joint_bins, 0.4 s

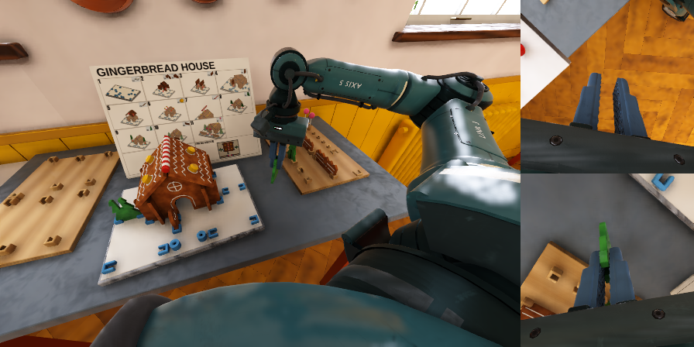R joints 103 67 -88 121 -76 97 -72, 369 -263 83, -1 5 -100, 79 61 2, 7. L joints 167 61 -134 94 123 -115 136, 348 390 291, 0 1 -100, -94 -35 0, 15. Torso joints 252. Base. Head -32 43. Camera 100 -44 365, 62 -39 -68, -53 -85 0

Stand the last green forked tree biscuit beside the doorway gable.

135 108 120 124 133 117 198 18 128 127 128 126 129 127 127 34 126 128 128 128 128 128
